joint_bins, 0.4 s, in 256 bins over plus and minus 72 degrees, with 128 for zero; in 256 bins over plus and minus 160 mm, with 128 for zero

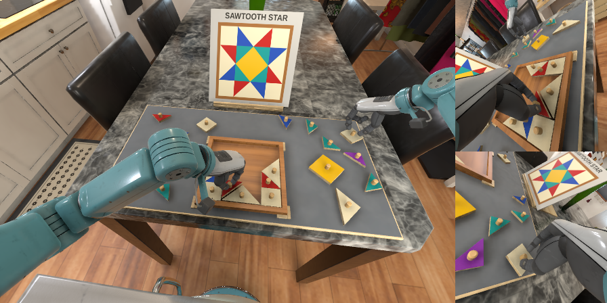R joints 67 32 -40 40 80 -70 -58, 629 -331 956, 0 0 -100, 64 77 0, 10, tips 15 30 124, 15 65 125, 6 43 74. L joints 35 25 -50 128 29 -86 23, 382 39 963, 2 -1 -100, -73 68 -2, 0, tips 15 -36 124, 17 -58 125, 7 -45 63. Torso joints 367. Base. Camera 124 10 1417, 62 8 -78, 13 -99 0

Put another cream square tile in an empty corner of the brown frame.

128 127 128 126 128 129 126 26 128 128 128 128 128 128 128 128 128 125 129 127 129 126 130 128 0 128 128 128 128 128 128 128 128 128 128 128 128 128
